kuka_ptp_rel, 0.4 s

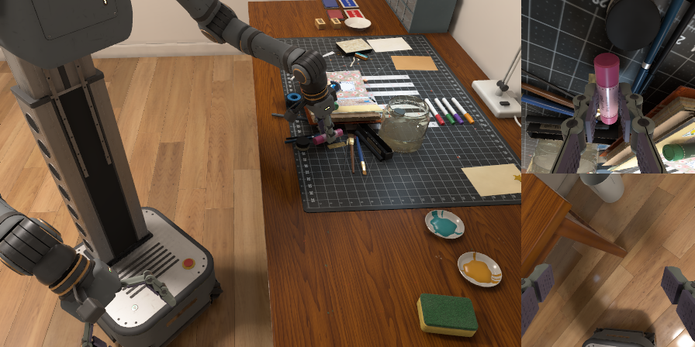R joints 4 20 100 36 -67 -167, 570 -243 99, 56 29 -77, -7 -92 -39, 106. L joints -5 38 98 21 -84 -104, 440 452 41, 15 28 -95, -94 34 -5, 20. Torso joints 736. Camera 928 -362 755, -49 54 -68, 74 67 0

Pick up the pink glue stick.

R: PTP_REL {A1 7.52, A2 -7.98, A3 -3.96, A4 0.75, A5 -9.21, A6 23.06}
R: GRIP(65.9)
L: PTP_REL {A1 4.28, A2 2.46, A3 7.88, A4 7.97, A5 -7.52, A6 10.54}
L: GRIP(0.1)
